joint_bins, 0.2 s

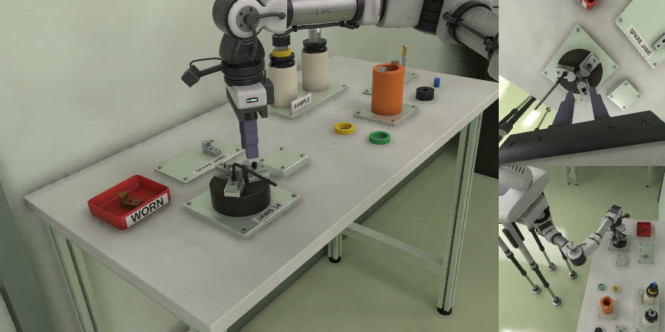R joints 28 96 -83 110 -83 95 12, 651 217 116, 1 0 -100, 95 -32 1, 29. Torso joints 603. Base. Camera -34 590 503, 77 -42 -48, -51 -86 -8

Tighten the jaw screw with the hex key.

123 134 129 126 134 127 183 41 128 128 128 128
